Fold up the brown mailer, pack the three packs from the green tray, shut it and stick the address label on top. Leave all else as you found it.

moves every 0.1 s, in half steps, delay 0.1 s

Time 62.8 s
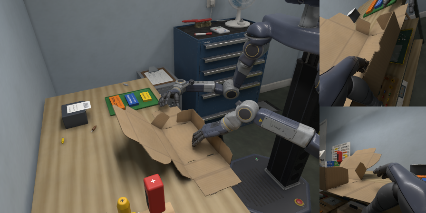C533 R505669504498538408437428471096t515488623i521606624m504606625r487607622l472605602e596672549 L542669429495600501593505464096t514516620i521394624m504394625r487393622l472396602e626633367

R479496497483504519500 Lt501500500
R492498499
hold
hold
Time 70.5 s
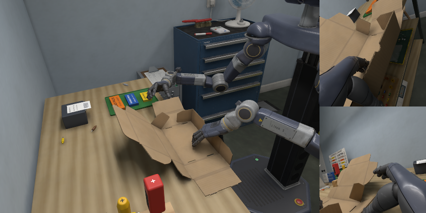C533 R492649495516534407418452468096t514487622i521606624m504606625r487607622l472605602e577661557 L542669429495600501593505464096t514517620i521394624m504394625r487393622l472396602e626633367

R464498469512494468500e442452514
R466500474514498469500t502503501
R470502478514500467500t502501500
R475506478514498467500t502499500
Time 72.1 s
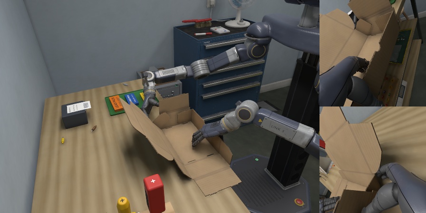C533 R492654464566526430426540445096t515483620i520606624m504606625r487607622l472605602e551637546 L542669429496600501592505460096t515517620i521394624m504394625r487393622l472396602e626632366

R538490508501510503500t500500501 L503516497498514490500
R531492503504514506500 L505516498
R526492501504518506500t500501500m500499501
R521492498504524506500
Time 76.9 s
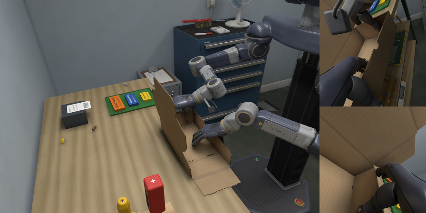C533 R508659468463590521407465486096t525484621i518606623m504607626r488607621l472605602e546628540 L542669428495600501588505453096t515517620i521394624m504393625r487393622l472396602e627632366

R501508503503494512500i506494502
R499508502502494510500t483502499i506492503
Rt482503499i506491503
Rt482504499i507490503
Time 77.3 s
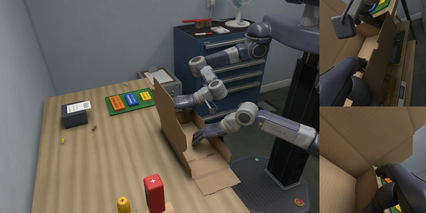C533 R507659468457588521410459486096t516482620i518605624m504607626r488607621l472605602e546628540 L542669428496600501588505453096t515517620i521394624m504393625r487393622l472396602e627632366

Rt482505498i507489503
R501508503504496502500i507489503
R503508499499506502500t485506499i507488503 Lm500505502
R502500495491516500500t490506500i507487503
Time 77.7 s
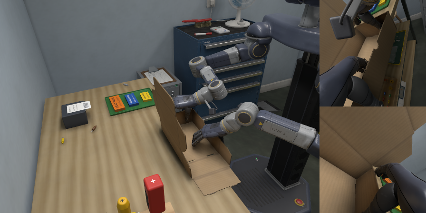C533 R507659468457588521410459490096t514481620i520604624m504607626r488607621l472605602e546629537 L542669428496600501588505453096t515517620i521394624m504393625r487393622l472396602e627632366

R505480493487514494500t494506501
R508460492485506489500t497506502i503489503e493486495
R511448496486492483500t501505502i502492502
R509448504488480477500t506501503i502496501
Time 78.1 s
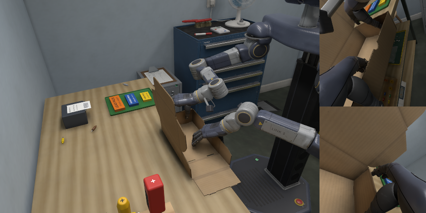C533 R509654467464592515407463503096t506488621i526593627m504607626r488607621l472605602e545628536 L542669428495600501588505453096t515517620i521394624m504394625r487393622l472396602e627632366

R507456510491474476500t508500502i497509498
R506466511494472478500i495514497 Lm501505502
R506480511496470483500i495513497
R508490512500466491500t502500500i497507498
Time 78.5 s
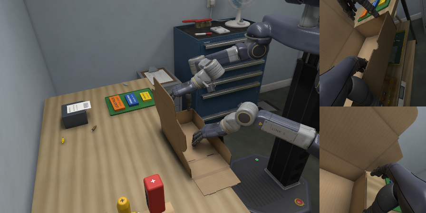C533 R511645468479598504403479486096t514488623i523602626m504607626r488607621l472605602e546627545 L542669428496600501588505453096t515517620i521394624m504393625r487393622l472396602e627632366

R508498512501464494500e514502548
R505500513502464495500e516502548
R503502512502464496500e517504545
R503502512502466496500
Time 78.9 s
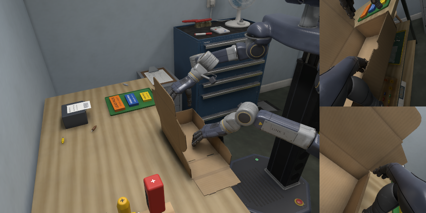C533 R513644470483598500410484460096t515488623i521605624m504607626r488607621l472605602e550627555 L542669428496600501588504453096t515517620i521394624m504393625r487393622l472396602e627632366

R502502514502466496500
R501502513502464496500
R499504513502464496500
R497504512502464496500
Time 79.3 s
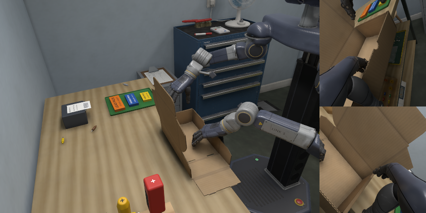C533 R513645473486599498424487437096t515488623i521605625m504607626r488607621l472605602e553629563 L542669428495600501588505453096t515517620i521394624m504393625r487393622l472396602e627632366

R497506512502464496500
R496506514502464496500
R494506515503464497500e508496517
R492506514503464497500
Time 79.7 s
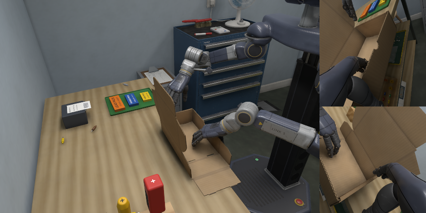C533 R512646476489599496444490418096t515488623i521605625m504607626r488607621l472605602e556629567 L542669428495600501588505453096t515517620i521394624m504393625r487393622l472396602e627632366

R492508514502464496500
R493510512502466496500
R495522507501480498500
R499534502
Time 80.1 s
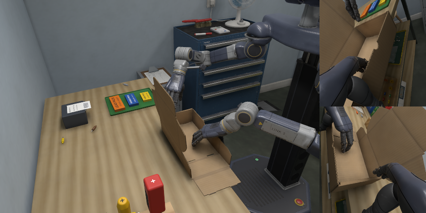C533 R511648478493600495466493406096t515488623i521605625m504607626r488607621l472605602e557630567 L542669428495600501588505453096t515517620i521394624m504394625r487393622l472396602e627632366

R499538502
R500534500
R499538502503500499500m499497501
R499544502m498495501e506510501
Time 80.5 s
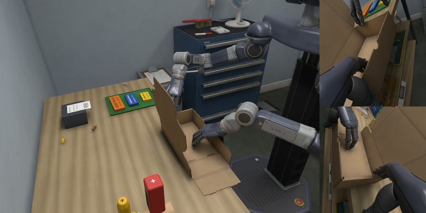C533 R511654478491599492467490406096t515488623i521605625m506611624r488608621l472605602e559635568 L542669428496600501588504454096t515517620i521394624m504393625r487393622l472396602e626632366

R499544502m498493501 Lt500497502m501506501
R497542501m497491502r499497502
Rm497490502r499496503 Lt500497502m502507501
R497534501m497489502r499494504 Lt500497502
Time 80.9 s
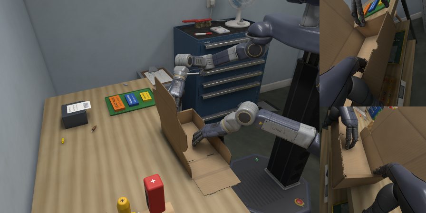C533 R511655478488599489468486406096t515488623i521605625m505612624r487611619l472605602e561637569 L542669428496600501589504454096t515515622i521394624m503392625r487393622l472396602e626632366

R497514503m497488503r500492504 Lm502508502
R497490503m498488503r501490504
R497468503m498488503r501490504 Lm502508503
R498456504m498489502r501492503
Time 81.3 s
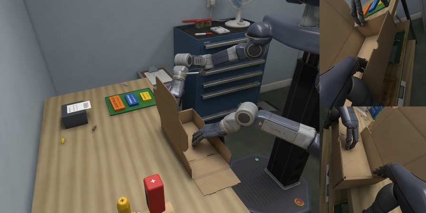C533 R511653477491599492468490406096t515488623i521605625m504607625r487606622l472605602e558633567 L542669428496600501588504453096t515512623i521394624m505393624r487393622l472396602e626632366

R501468503m499494501r501500500
R502486501m501504499r500504498 Lm500507503
Rm502507499 Lt500501500
Rm501507499
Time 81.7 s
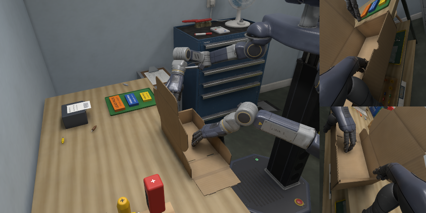C533 R511648478493600495467493406096t516488623i521605625m503601626r488605623l472605602e556630567 L542669428496600501588504454096t515512623i521394624m505394625r487393622l472396602e626632366

Rm501504499
Lt500499500m500506502
hold
hold
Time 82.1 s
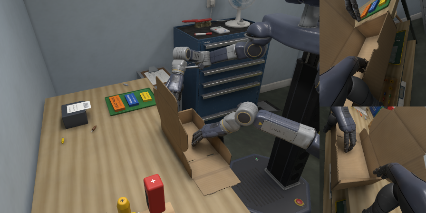C533 R511648478493600495467493406096t516488623i521605625m504606625r487606622l472605602e556630567 L542669428496600501588504453096t515513623i521394624m504394625r487393622l472396602e627632366

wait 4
Lt501499500m501506502
hold
hold
Lt500498500
Lt499500499
Lt499502499
Lt498504498
hold
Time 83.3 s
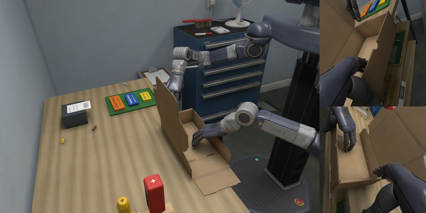C533 R511648478493600495467493406096t516488623i521605625m504606625r487606622l472605602e556630567 L542669428495600501588505453096t515514621i521394624m504394625r487393622l472396602e627632366

hold
Lt499501500
hold
hold
hold
hold
hold
hold
Lt501500500
hold
hold
hold
Lm501505502
hold
hold
hold
hold
Lt499500500
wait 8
Lm500505502
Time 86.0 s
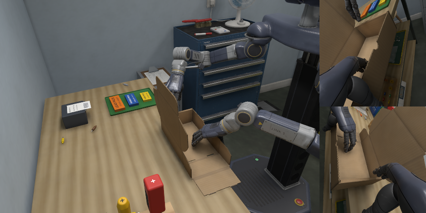C533 R511648478493600495467493406096t516488623i521605625m504606625r487606622l472605602e556630567 L542669428496600501588504453096t515512623i521394624m504394625r487393622l472396602e627632366

hold
hold
Lt501498501
Lt501496502
Lm501504502
Lt500496502
hold
Lt500498501
hold
Lt500501500
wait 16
Lm500504502
hold
hold
R520494485497514501500 L507496499497492492500t500496501i500508502m500506501r500504500l500503502
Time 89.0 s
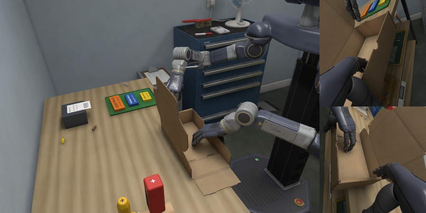C533 R511648478493600495467493406096t516488623i521605625m504606625r487606622l472605602e556630567 L542669428496600501588504453096t515512623i521394624m504394625r487393622l472396602e627632366

R540490469496528500500e497494501 L510474498498482495500t500489501i500515501m500513500r500512500l500509505
R548488464496534500500 L509456495498478499500t500488501i500509501m500512499r500512500e491474492
R550488465497534501500 L511448496499480502500t500494500i500505500m500510499r500511500l501508504e491470492
R550492465496534500500 L511448494500480504500t500495500i500503500r500505500l501503501
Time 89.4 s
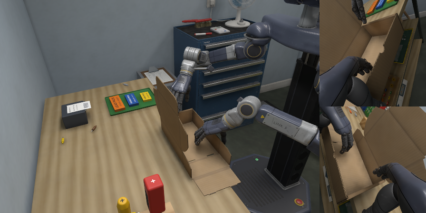C533 R520646471491599494446490416096t516488623i521605625m504606625r487606622l472605602e555628566 L543661427496600500594504467079t515501624i521406625m504406625r488406622l472405607e626627365

R548496464496534500500 L511452490500478504500t500495500i500505500m500501500r500503500l500503501
R548496464496532500500 L511454485500478504500t500484501i500510501m500502500
R548494464496532500500 L513458480500480504500t500498500i500501500m500501500
R550496465496534500500 L516464470500480504500i500498500m500501500
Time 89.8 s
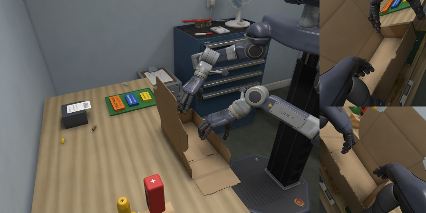C533 R530645463489599493427488433096t516488623i521605625m504606625r487606622l472605602e550628557 L546651424492600500598508483064t515491625i521414626m504409625r488409622l473411609e627624363

R548498464496532500500 L518474460500480504500e527488488
R542512470498526499500 L518488453500480504500
R531534479498520499500 L515500450500478504500
R514562489498512499500e509528489 L514512454500478504500
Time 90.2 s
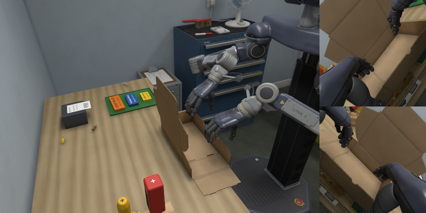C533 R539648457488599493415486450096t516488623i521605625m504606625r487606622l472605602e547629544 L549648413489599499599511499072t515496624i521409625m504410625r488409622l473411609e634624361

R500584496e519536513 L511522459500480504500t500501500
R487590499e525542522 L508532466498480504500
R484584497e525538518 L507540475498478504500
R488560497e517524512 L504542482499478506500
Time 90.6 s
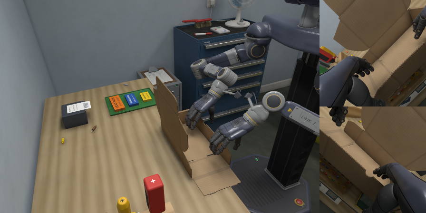C533 R537667455488599493414487451096t516488623i521605625m504606625r487606622l472605602e552637548 L551655405486599496598515515072t515497624i521409625m504410625r488409622l473411609e642630362

R496532498 L503544488499480506500
R497520501 L503544493500480504500
R499518502 L502540495500480504500
R499518502 L499526497
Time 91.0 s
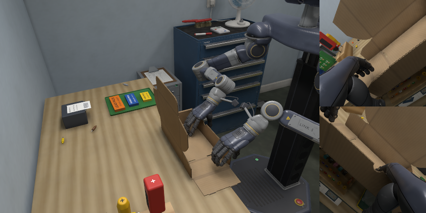C533 R536671455486599492414484451096t516488623i521605625m504607624r487606622l472605602e553639549 L551664403482598494593519531072t515497624i521409625m504410625r488409622l473411609e645639366

L498510499499496502500
Rm500499502
hold
hold
hold
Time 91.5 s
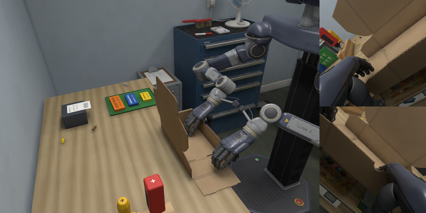C533 R536671455485598491414483452096t516488623i521605625m504606624r487606622l472605602e553640549 L551665403482598494593520532072t515497624i521409625m504410625r488409622l473411609e645640366

L499498502
Rm500501502 L498498504
hold
hold
hold
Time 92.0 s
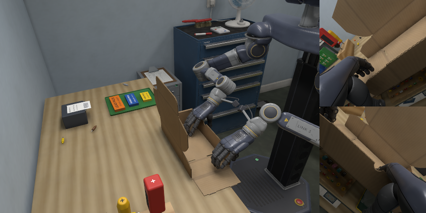C533 R536671455485598491414482452096t516488623i521605625m504606625r487606622l472605602e553640549 L551665403482598494593520532072t515497624i521409625m504410625r488409622l473411609e644640366

Rm499501502
hold
hold
hold
Rm500502501
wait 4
Rm500502500
hold
hold
hold
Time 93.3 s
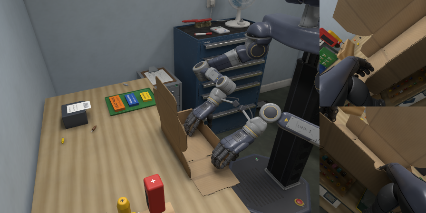C533 R536671455485598491414482451096t516488623i521605624m504609625r487606622l472605602e553640549 L551665403482598494593519532072t515497624i521409625m504410625r488409622l473411609e644640366

hold
Rm500499501
Rm500498501
Ri500502499
Rm500497502
hold
Rm501496502
hold
Ri500504499m501496502
Rm500495502
hold
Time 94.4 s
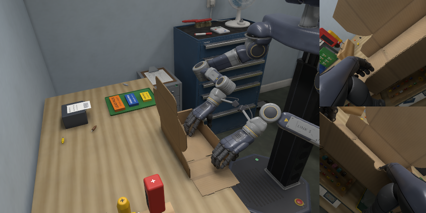C533 R536671455485598491414483452096t516488623i521606624m504608625r487606622l472605602e553640549 L551665403482598494593519532072t515497624i521409625m504410625r488409622l473411609e644640366

Ri501500500
Ri500499500m500494502
Ri500498501
hold
Rm500493502
hold
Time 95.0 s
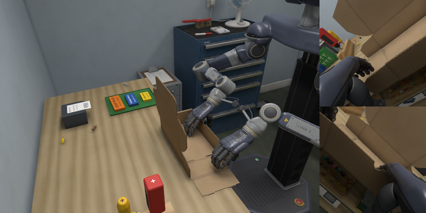C533 R536671455485598491414482452096t515488623i521606624m504608625r487606622l472605602e553640549 L551665403482598494593519532072t515497624i521409625m504410625r488409622l473411609e644640366

R500514504506496492500 L488500497e489490495
R497512507507488490500 L465500489
R495510511507482488500m500492503 L447498486
R494510513508480486500 L444498493
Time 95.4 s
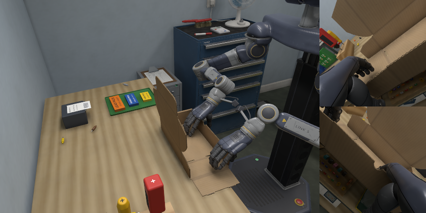C533 R535671455486599492417484446096t515488623i521605624m504607625r487606622l472605602e553638552 L546665401482598494593519532072t515497624i521409625m504410625r488409622l473411609e639638366

R496510514509478484500 L444500508501500498500
R494510515512474483500e494470524 L443502530503500493500e425484513
R491510516514470484500e491464520 L448504554503500488500t501498500e412480520
R491510516514466484500m501492502e492468518 L461506574505498485500e409484532
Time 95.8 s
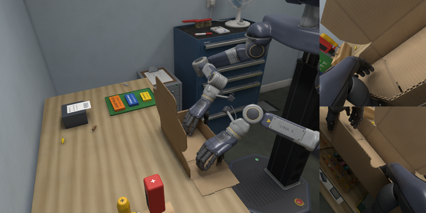C533 R534670458493600495428491431096t515488623i521605624m503607626r487606622l472605602e553632558 L534666405486599495594515532074t514498624i521409625m504410625r488409622l473411609e624635369

R491512516511468485500e495474515 L480504555506498485500
R494514515507472490500 L502498490510500487500t502499500
R497516512508476492500m501493502 L516494433516502489500
R499516508508482492500 L521494413517502490500
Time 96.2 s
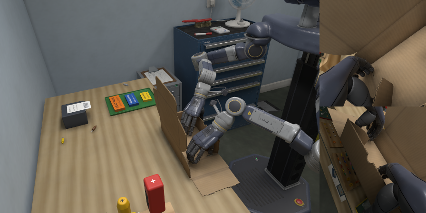C533 R531669460497600496445495417096t515488623i521605624m504607625r487606622l472605602e553629562 L531666409497600502594502533072t515496624i521409625m504410625r488409622l473411609e621633369

R501514507508488492500 L516494413516500488500t500501500e545490476
L508494416516500488500t499501500e530484481
R505516504m502492502 L487494425516502489500
R505516502507498494500 L453494442514502489500
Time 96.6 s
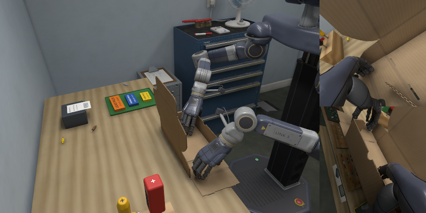C533 R530669461497600497451496413096t515488623i521605624m503607625r487606622l472605602e553628563 L534665391506599515594490531072t515497624i521409625m504410625r488409622l473411609e627631366

L437498474511502490500
Rm502492502 L447504516508502491500
Rm502493502 L475504537503500493500
L510500531501500494500e490492502
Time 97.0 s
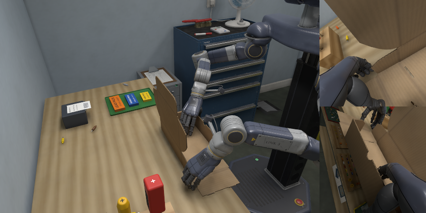C533 R530669461497600496451495413096t515488623i521605624m504606625r487606622l472605602e553628563 L523665389514596523594479528072t515497624i521409625m504410625r488409622l473411609e615627369

Rm502493502 L537498521501500494500t500502500i500498500m500498500r500498500l500495498
L544498519
L540500528497500501500t500505500i500495500m500495500r500495500l500493497
L533502543492500508500l499494498
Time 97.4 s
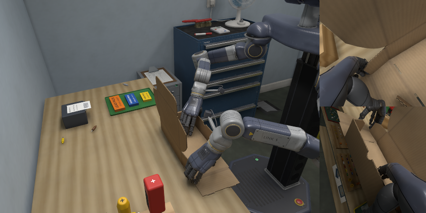C533 R530669461497600496451495413096t515488623i521605624m504606625r487606622l472605602e553628563 L530664394517596523593477529076t515498624i521406625m504408625r488407622l473409608e620628368

L526504555487498514500t500507500i500494500m500494500r500494500l499493497
L510506566483498514500t500506500i501494500m500493500r500494500l499493497e496508505
L495506572480498515500t500506500i501494499m500494500r500494500l500494497e472500514
Rm503493502 L480508574479498517500t500507499i501492498m500492500r500493500l500494497e457500523
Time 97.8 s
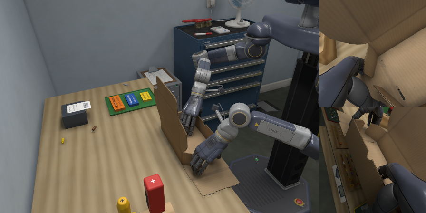C533 R530669461497600496451495413096t515488623i521605624m504606625r487606622l472605602e553628563 L533666406507599513594490532092t515506624i521398625m504400625r487400622l472401605e620631369

L474508574484500512500t501506499i501493497r500494500e445498530
L471504566487502505500t502505499e439492534
L475500557491502500500t507505499e443490534
L482498540t505505499i502498499e460492526
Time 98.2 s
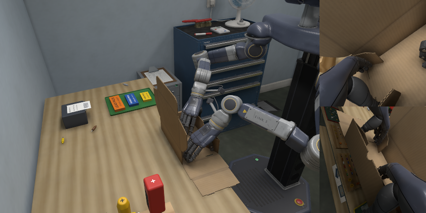C533 R530669461497600496451495413096t516488623i521605624m504606625r487606622l472605602e553628563 L527667420500600501595500533096t513511623i521392623m504394625r487393622l472396603e608629375

L499498506i500501501
Rm502493502 L522494451i499503502
L537492411m500499500e571502453
R508514501 L542492400i499503501e580500452
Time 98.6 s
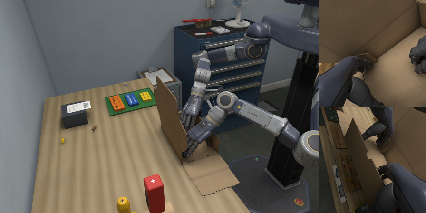C533 R530669461497600496451495413096t515488623i521605624m505607625r487606622l472605602e553628563 L529666416500600500594500533096t517513623i521393624m504394625r487393622l472396602e614629371

L548488405t499501500e581500459
L557480416t498499500i500501500e583498465
Rm501493502 L550478437t498498501i500499500
L527488468
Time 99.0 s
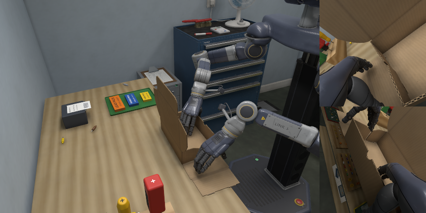C533 R530669461497600496451496413096t515488623i521605624m504607625r487606622l472605602e553629563 L540663397499600500594501533096t516514622i521395624m504394625r487393622l472396602e632629363

hold
hold
hold
hold
